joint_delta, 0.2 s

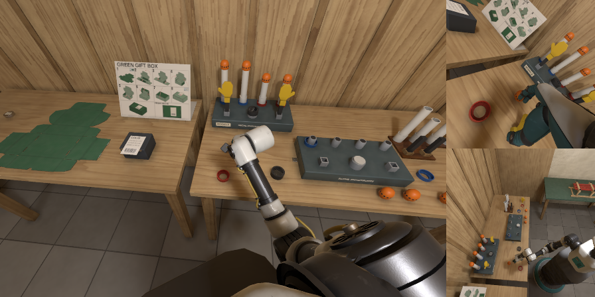R joints 10 13 108 6 -80 11, 485 -305 119, 0 0 -100, 99 -15 0, 71, tips 15 4 124, 24 90 126, 6 89 125, -10 40 66, -22 39 60. Torso joints 420. Base. Head -25 48. Camera 65 -37 721, 60 -28 -75, -42 -91 0

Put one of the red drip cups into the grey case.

R497448470519538385501t500500500i500501500m500500500r500500500l500500500 B500500500
